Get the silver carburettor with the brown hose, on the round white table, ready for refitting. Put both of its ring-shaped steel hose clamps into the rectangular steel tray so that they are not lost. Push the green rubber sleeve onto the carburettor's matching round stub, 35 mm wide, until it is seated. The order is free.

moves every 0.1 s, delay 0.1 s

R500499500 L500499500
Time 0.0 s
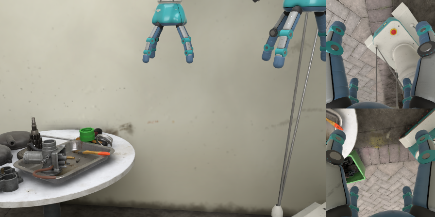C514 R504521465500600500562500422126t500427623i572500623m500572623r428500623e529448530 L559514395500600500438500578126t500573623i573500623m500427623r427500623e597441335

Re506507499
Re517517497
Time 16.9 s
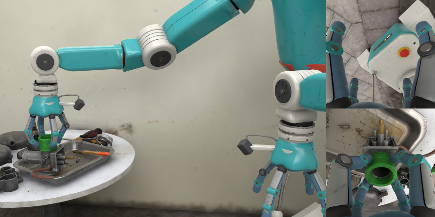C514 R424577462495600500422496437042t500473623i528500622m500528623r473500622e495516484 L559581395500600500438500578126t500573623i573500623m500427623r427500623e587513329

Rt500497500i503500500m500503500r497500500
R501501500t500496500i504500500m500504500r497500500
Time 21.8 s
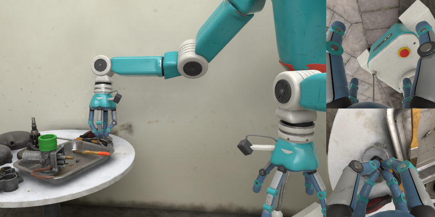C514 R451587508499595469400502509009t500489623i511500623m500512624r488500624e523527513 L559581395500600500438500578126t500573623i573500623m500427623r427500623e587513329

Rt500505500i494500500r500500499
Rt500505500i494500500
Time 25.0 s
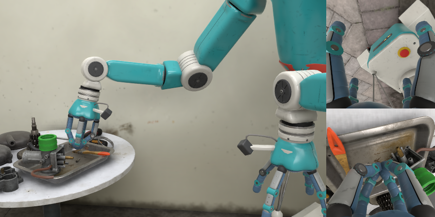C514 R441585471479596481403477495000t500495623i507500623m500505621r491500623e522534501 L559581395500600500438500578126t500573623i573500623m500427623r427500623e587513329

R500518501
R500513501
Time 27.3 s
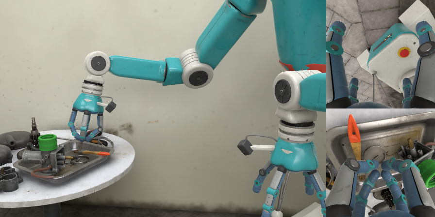C514 R444579481481596481403479489010t500487621i511500620m500510621r489500620e524533506 L559581395500600500438500578126t500573623i573500623m500427623r427500623e587513329

R511499547503490497500t500499501i502500502m500502502r498500502
R511500546504489497500t500498502i505500503m500506503r496500503
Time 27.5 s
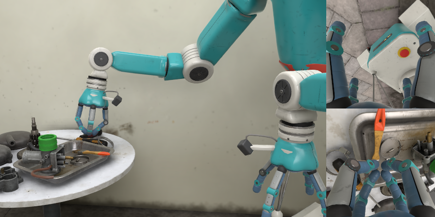C514 R446579491485597482404481481009t500487621i511500621m500509621r489500620e526530512 L559581395500600500438500578126t500573623i573500623m500427623r427500623e587513329

R510501544504489497500i506500503m500507503r494500503
R509501541503490497500
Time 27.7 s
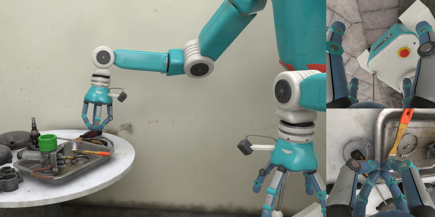C514 R449579501488598483405484473009t500487622i511500621m500510621r489500621e527527517 L559581395500600500438500578126t500573623i573500623m500427623r427500623e587513329

R507500531502493498500
R505500520502496499500
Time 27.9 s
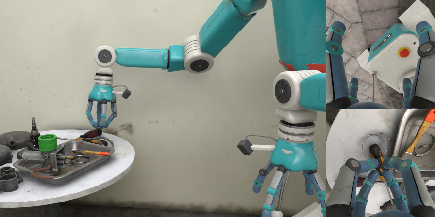C514 R451579511492599485407487465015t500485623i514500623m500514623r486500623e527524521 L559581395500600500438500578126t500573623i573500623m500427623r427500623e587513329

R503499510501498499500
hold
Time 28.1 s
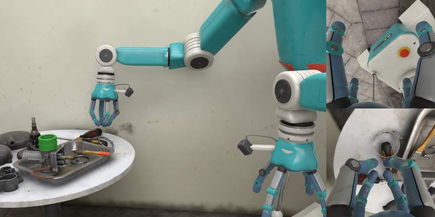C514 R452579515493599486408488462016t500485623i515500623m500515623r485500623e528522523 L559581395500600500438500578126t500573623i573500623m500427623r427500623e587513329

hold
hold
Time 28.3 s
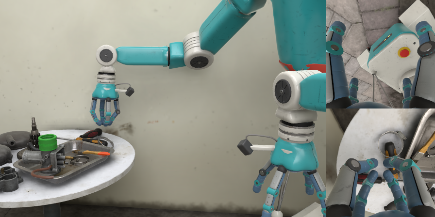C514 R452579516494599486409489461017t500485623i515500623m500515623r485500623e528522523 L559581395500600500438500578126t500573623i573500623m500427623r427500623e587513329

R499508498501497501500
R497517497501495502500
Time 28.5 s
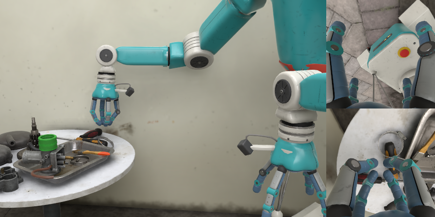C514 R452580516494599486409489461017t500485623i515500623m500515623r485500623e528522523 L559581395500600500438500578126t500573623i573500623m500427623r427500623e587513329

R497519498501496501500
R498517498500497501500
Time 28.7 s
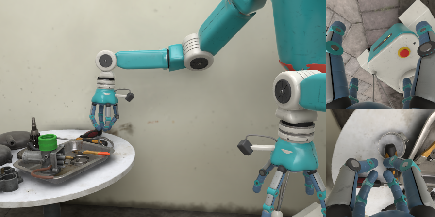C514 R451585516493599487411488457017t500485623i515500623m500515623r485500623e527523522 L559581395500600500438500578126t500573623i573500623m500427623r427500623e587513329

R498515498
R499512499
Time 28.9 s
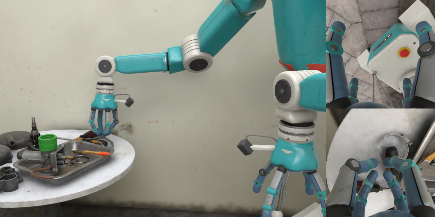C514 R451589515493599487412487455017t500485623i515500623m500515623r485500623e526524520 L559581395500600500438500578126t500573623i573500623m500427623r427500623e587513329

R500506499
hold
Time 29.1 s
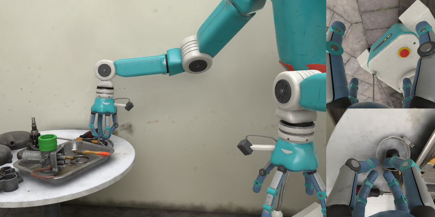C514 R451591515493599486412487455016t500485623i515500623m500515623r485500623e525524519 L559581395500600500438500578126t500573623i573500623m500427623r427500623e587513329

hold
Rt500505500i496500500m500496500r504500500
Ri495500500m500495500r505500500
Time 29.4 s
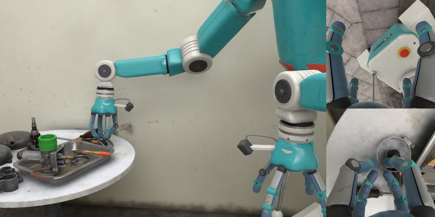C514 R451591515493599487412487455016t500485623i515500623m500515623r485500623e526525519 L559581395500600500438500578126t500573623i573500623m500427623r427500623e587513329

Rt500505500
Rt500506500i495500500m500495500r505500500
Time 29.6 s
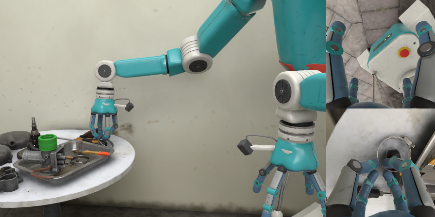C514 R451591515493599487412487455011t500488623i513500623m500513623r487500623e526525519 L559581395500600500438500578126t500573623i573500623m500427623r427500623e587513329

Ri500500499m500500499r505500500
Rt500506499i500500499m500500499r505500500
